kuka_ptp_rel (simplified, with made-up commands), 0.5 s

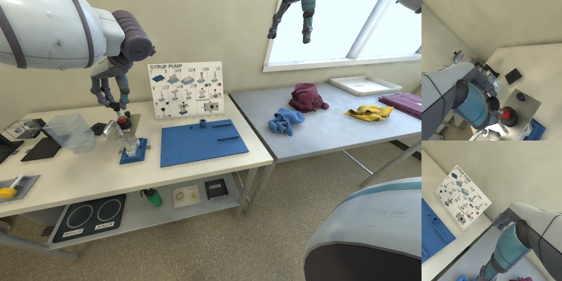R joints 40 100 20 97 98 -82 10, 600 -621 411, 0 0 -100, 100 0 0, 119, tips 21 -14 152, 30 130 154, 6 130 155. L joints 144 12 -110 86 75 -102 110, 819 -7 222, 3 19 -98, -71 -69 -15, 33, tips 22 -32 153, 33 -85 155, 9 -86 154. Torso joints 390. Base. Camera 221 -46 477, 62 -40 -68, -54 -84 0

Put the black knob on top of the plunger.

R: PTP_REL {A1 0.03, A2 -0.12, A3 -0.03, A4 -0.13, A5 -0.04, A6 -0.04, A7 -0.14}
L: PTP_REL {A1 -1.77, A2 4.21, A3 3.60, A4 1.38, A5 1.83, A6 3.94, A7 0.96}
L: GRIP(17.8)
L: SET_thumb({thumb_x -1.0, thumb_y 0.0, thumb_z 0.0})
